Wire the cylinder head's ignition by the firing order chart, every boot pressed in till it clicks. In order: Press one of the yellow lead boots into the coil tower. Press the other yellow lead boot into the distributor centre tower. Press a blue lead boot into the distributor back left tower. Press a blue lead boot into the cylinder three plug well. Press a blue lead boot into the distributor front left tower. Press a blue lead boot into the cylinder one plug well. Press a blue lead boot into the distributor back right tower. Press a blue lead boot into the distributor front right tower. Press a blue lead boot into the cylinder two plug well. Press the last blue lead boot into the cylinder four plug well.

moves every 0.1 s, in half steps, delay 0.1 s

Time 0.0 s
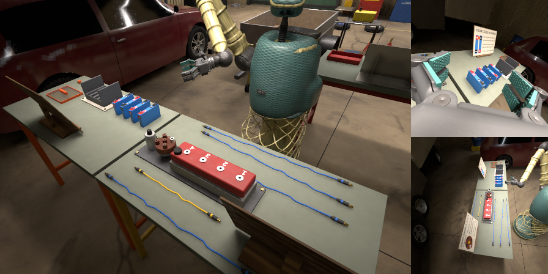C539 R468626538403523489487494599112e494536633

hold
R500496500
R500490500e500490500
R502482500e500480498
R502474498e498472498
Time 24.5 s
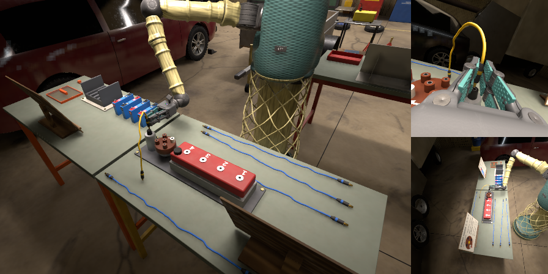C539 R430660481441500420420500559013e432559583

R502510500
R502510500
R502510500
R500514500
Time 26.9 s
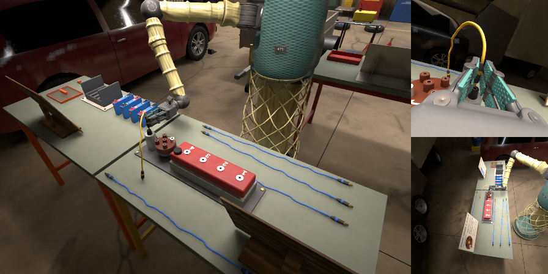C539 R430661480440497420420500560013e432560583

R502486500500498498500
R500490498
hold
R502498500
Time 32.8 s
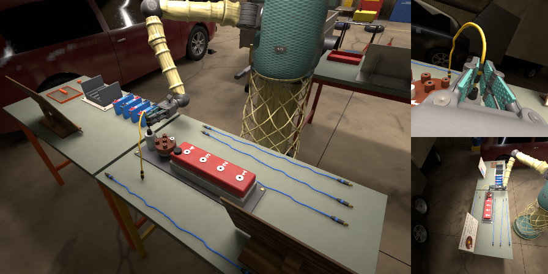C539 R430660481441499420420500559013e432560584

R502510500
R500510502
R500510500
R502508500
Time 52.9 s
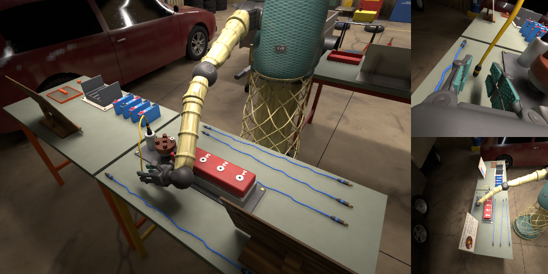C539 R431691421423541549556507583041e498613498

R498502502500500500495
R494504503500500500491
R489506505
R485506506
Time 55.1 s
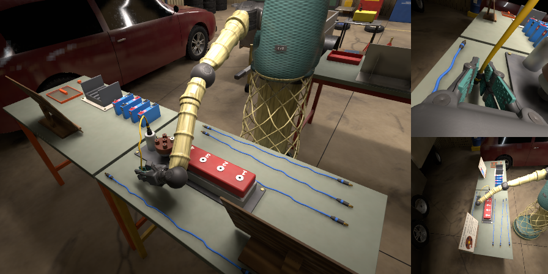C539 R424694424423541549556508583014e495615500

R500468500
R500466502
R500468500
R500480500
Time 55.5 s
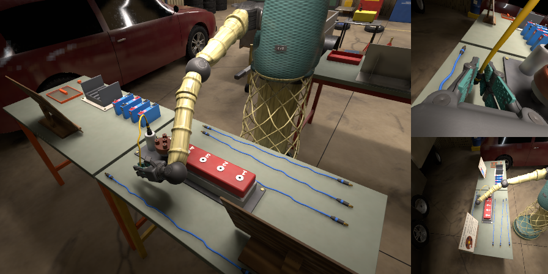C539 R424687424423541548556508583014e489608501

R500492500
hold
hold
hold
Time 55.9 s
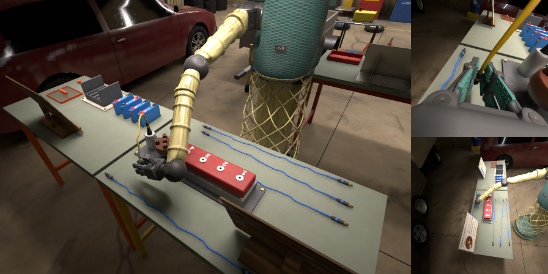C539 R424685424423541549556508583014e488606501

R500490502500498500500
R502480500500492500500
R502464502502484498500
R502452504502478496500
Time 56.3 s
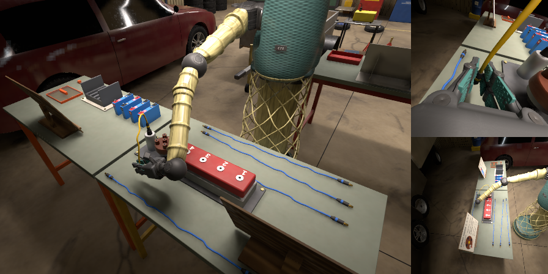C539 R424683424421541546553508584014e485603503

R501438506502472496500
R503432506502468496500
R505430509502466496500
R508432513502466496500
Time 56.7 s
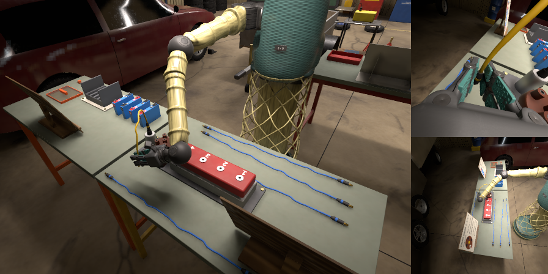C539 R425670425414542529534505594014e470585512

R512434518505464495500
R513438522505464495500
R518444530502464496500
R523452539502464496500
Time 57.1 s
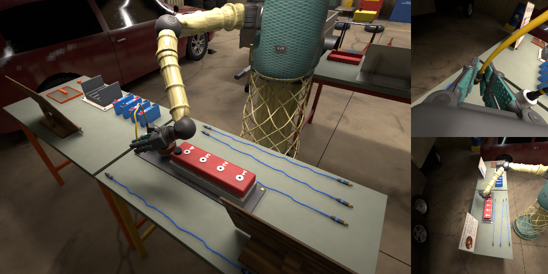C539 R427656428410544505507502600014e457567525

R529462544502464496500
R530470548504466497500
R532476552504466497500
R536482555502464496500
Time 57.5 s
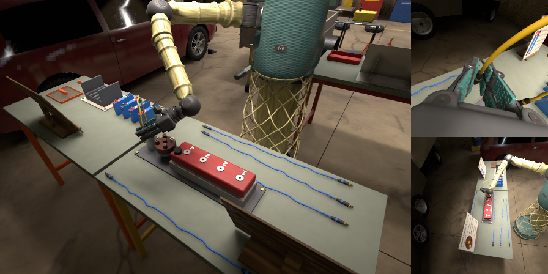C539 R433647438413546482480501598014e447555543

R537488557502464496500
R535492557502464496500
R535496557502464496500
R535504557504462497500
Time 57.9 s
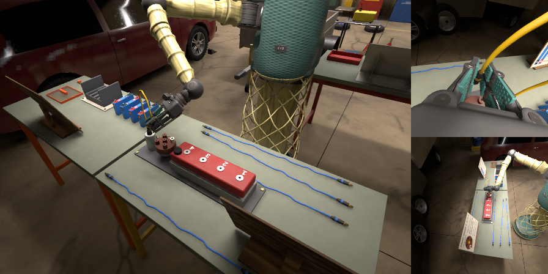C539 R441644450422549460454500589014e439550562

R532514548504462497500
R525524539502464496500
R515536524502468496500
R507544509502470496500
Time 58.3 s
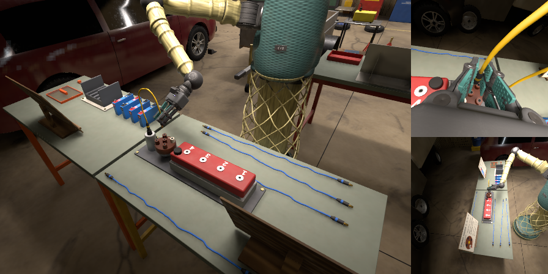C539 R448647461437552442432499573014e434551582

R500544498502478498500
R495538491500486498500
R495530491500492498500
R495520493
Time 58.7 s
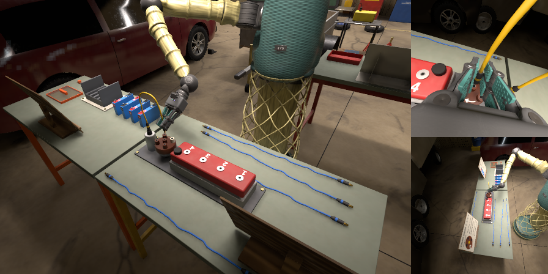C539 R449656462449553433421500561014e432555587

R497512496
R498508496
hold
hold
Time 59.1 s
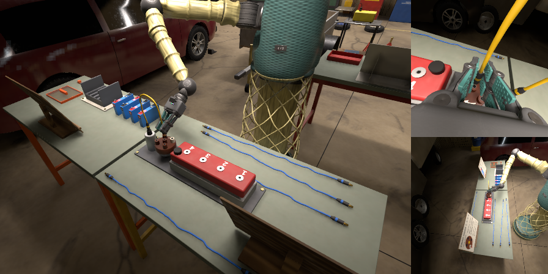C539 R448659461450554432420500560014e432557586

hold
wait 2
R500502500
R500506502
R500510504
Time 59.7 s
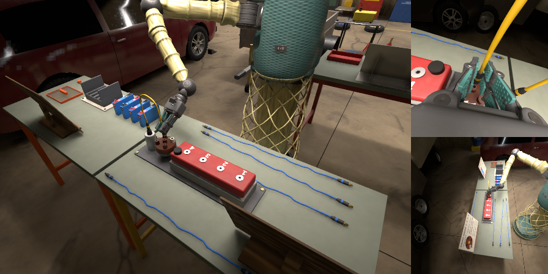C539 R447660460450554432420500560014e432557585

R500510504
R502510502
R502508502
R502508502
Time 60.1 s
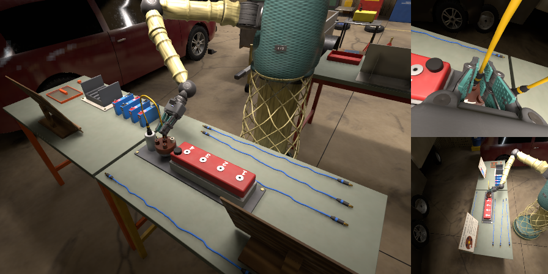C539 R447662461450554432420500560014e432558585

R502510502
R502512500
R500510500
R500510500
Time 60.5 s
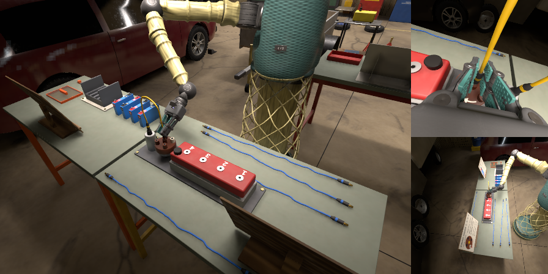C539 R447665461450554432420500560014e432559584

R502510500
R502512500
R502514500
R502514500
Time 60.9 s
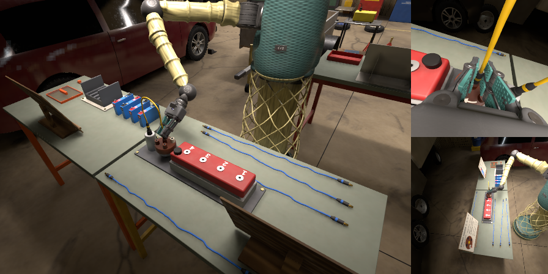C539 R447667461449553432420500560014e432561583

R502514502
R502518502
R502522500
R502524500
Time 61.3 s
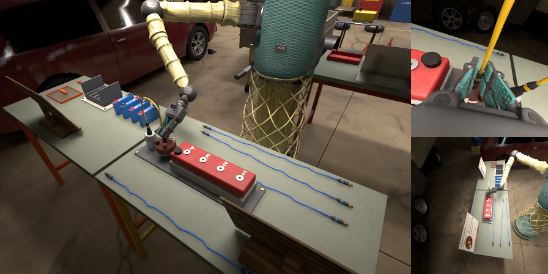C539 R447668461449552432420500560014e432562583

R502524500
R502528502
R500502498
R500502500502500498500
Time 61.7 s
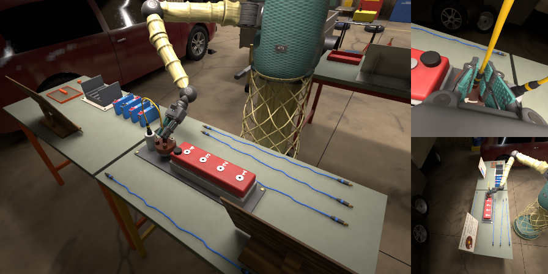C539 R447668461449552432420500560014e432562582

hold
hold
hold
hold
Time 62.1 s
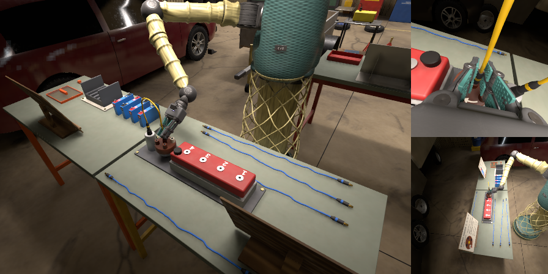C539 R447668461449553432420500560014e432562583

R502498500500498498500
R502494500
hold
hold
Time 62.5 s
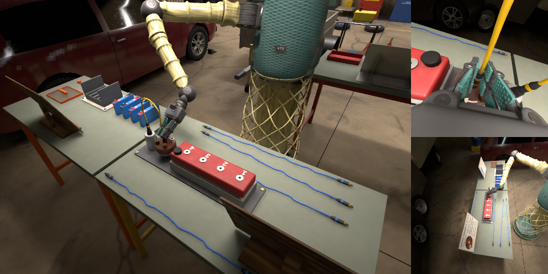C539 R447668461450554432419501559014e432562583

hold
R504496500500500502510
R504496502
R505494505
R509490511
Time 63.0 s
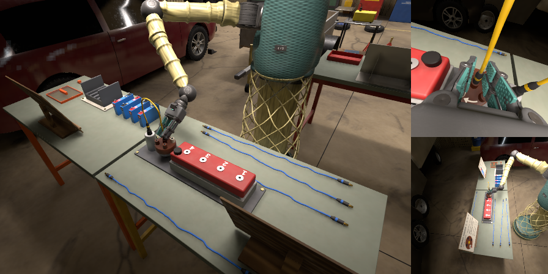C539 R447667461450553432419500559024e432561583

R517476522502498502500
R528464534501494506500
R546454538501488510500
R562452536501484512500
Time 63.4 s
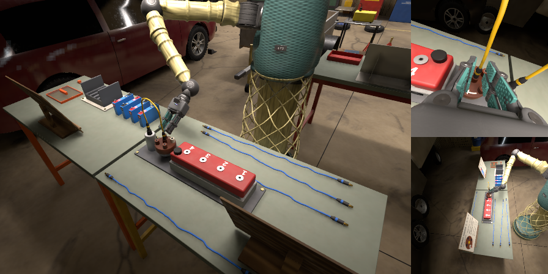C539 R452661467451552430417497556024e431560589

R580460522502482514500
R592476507504480517500
R596488486504478517500
R595498465505478513503
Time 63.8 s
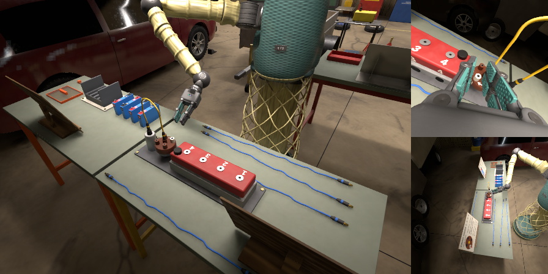C539 R470654471456548424411486543024e431556590

R575500445505476513500
R549498427506476513500
R516492415509478511500
R487488408509478509500e524458453
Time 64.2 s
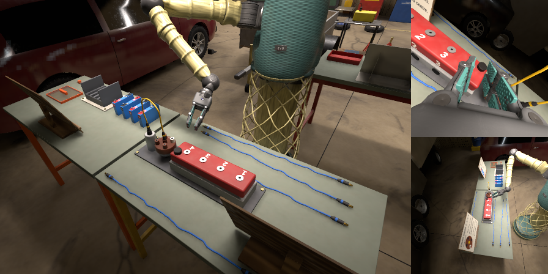C539 R484654458465548420407476527027e436552571

R463486407509478507500e522456466
R446482411511478507504
R435482418513478508500
R427484423513478508503
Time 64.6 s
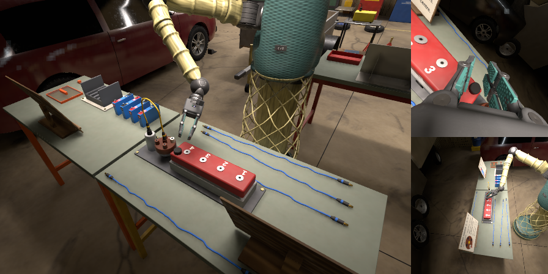C539 R475651437475552418406468509031e441543562

R418486432513478508500
R412488443515480508500
R404490460517480508500
R400494474519480508503
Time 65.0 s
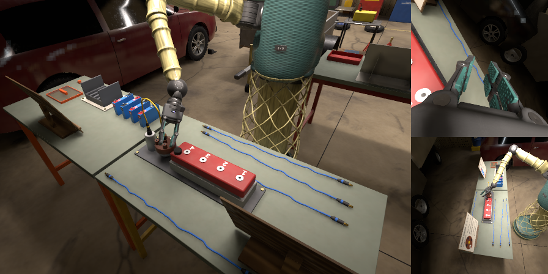C539 R457648423485559421408462490032e446535557

R397498489519482510500
R395502503519482510500
R395508515521484511500
R396512524523484511500
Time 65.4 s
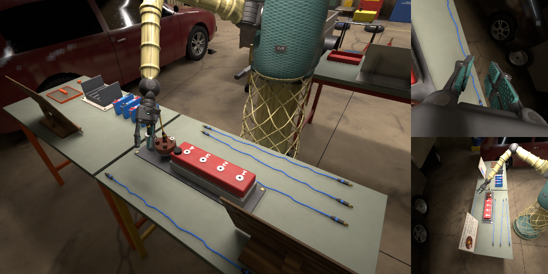C539 R433649422491569429414459470035e451528552

R400520528523484511500
R406530531525484513500e512514465
R410544529524486515500
R416558528526486515500
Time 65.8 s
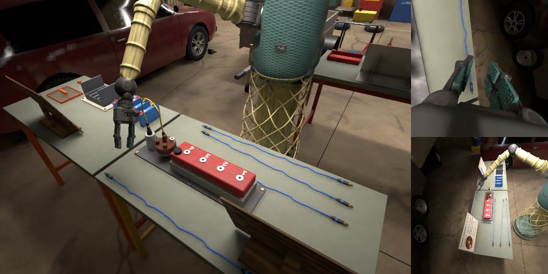C539 R411654428493580441422459452035e454528545

R429572524526486517500
R442582517526486517500
R452590510526488519500
R461594503526488521500
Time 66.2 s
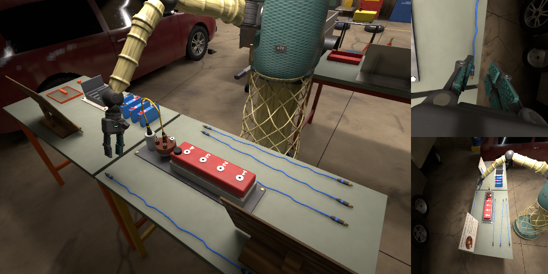C539 R396671433489590457433461436035e457540534

R470590496522490519500
R477582493518492516500
R485562494513494512500
R493542493507496507500
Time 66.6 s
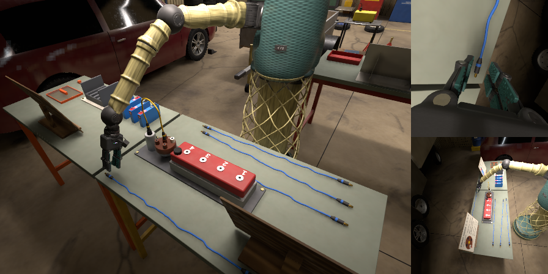C539 R389690433481594470443465425035e463559520

R497524496
R500512496
R500504498
hold
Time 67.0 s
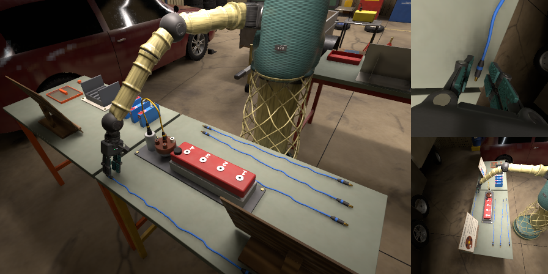C539 R388695431480594472445466424035e465566517

hold
hold
R500500500500500500497
R498504498
R498508498500500500492
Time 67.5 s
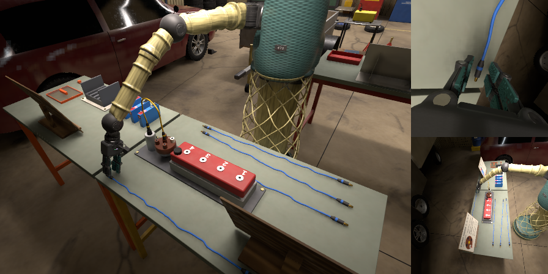C539 R388695431480594472445466424032e465567517

R498508496
R498508498
R498508498
R496508498
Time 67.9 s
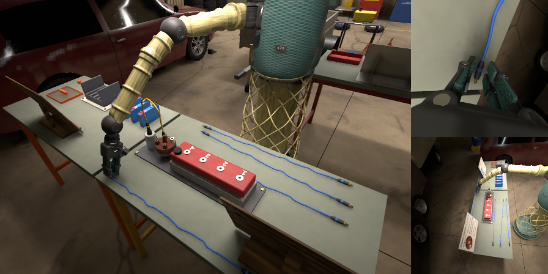C539 R387697431480594472445466424027e465570516

R498508496
R498508496500500502497
R500508496
R500508498
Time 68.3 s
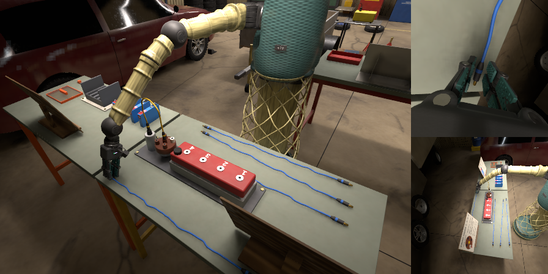C539 R386700430479594472445465424024e465573516

R500508498
R502498500
R500498500
hold
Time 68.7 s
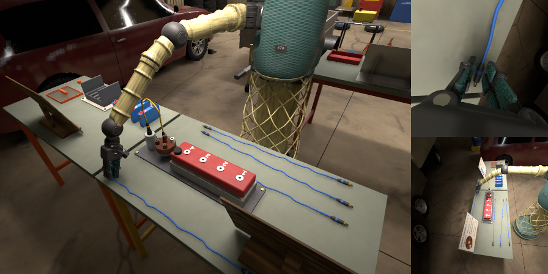C539 R386700430479594472445465424024e466575516

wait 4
R502500500
R502502500500500500477
hold
hold
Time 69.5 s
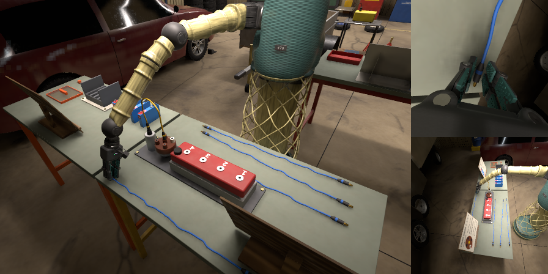C539 R386700430479594472445465424023e466575516

hold
hold
R500492502
R500480502
R502468500
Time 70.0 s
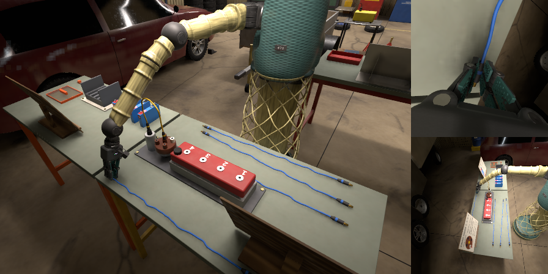C539 R386700430479594472445465424013e466574516

R502462500
R502462500
R502468500
R500480498
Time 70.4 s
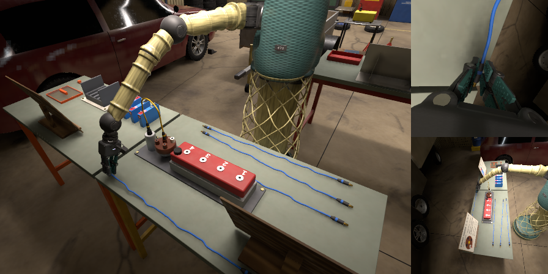C539 R386693430479594472445465424013e466568516

hold
hold
R502498500
R502496500
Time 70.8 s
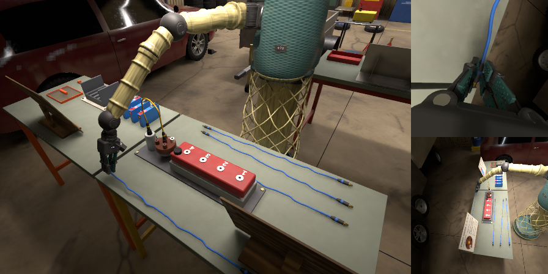C539 R386690430479594472445465424013e466566516

R502486502498502500500
R500470502494504499500
R498446502490506499500
R496424503488508497500
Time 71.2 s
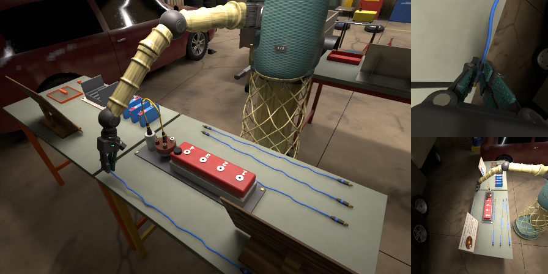C539 R386688430479593470444464426013e465562517

R493404505484512496500
R493392505480514496500
R491388507478514497500
R491390509480514498500
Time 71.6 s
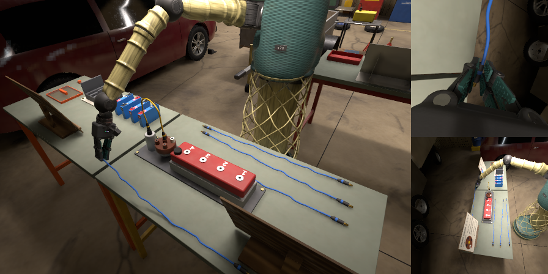C539 R384668431478589461437457436013e463545525

R489390509480516496500
R489390507480514496500
R489390507478514495500
R489390509478514495500
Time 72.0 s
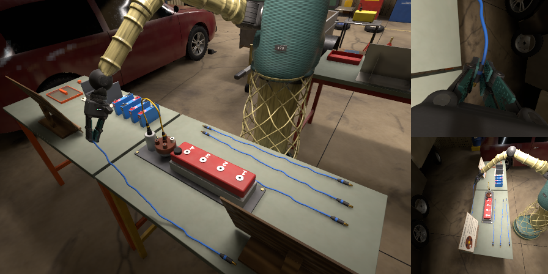C539 R382644432475583450430449451013e461527536

R489390509480514498500e497440558
R491390511480516498500
R493390511478516495500
R494388513478514495500
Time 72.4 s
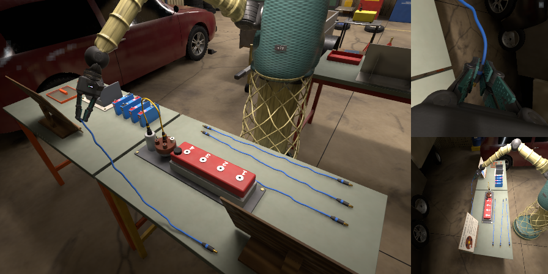C539 R379620435470575441423444468013e461513548

R498390518480514498500
R502394520480514498500
R515402524478514497500
R531412528478516497500
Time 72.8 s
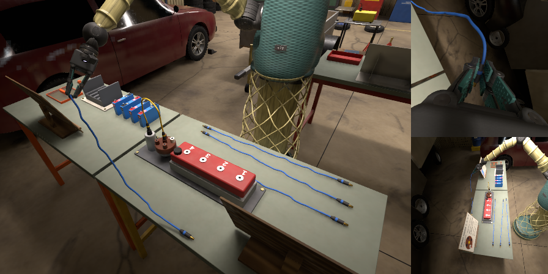C539 R378596438465566433419443486013e463500561

R553436529480516496500
R574462523480514496500
R592490509478514497500
R601510500478514497500
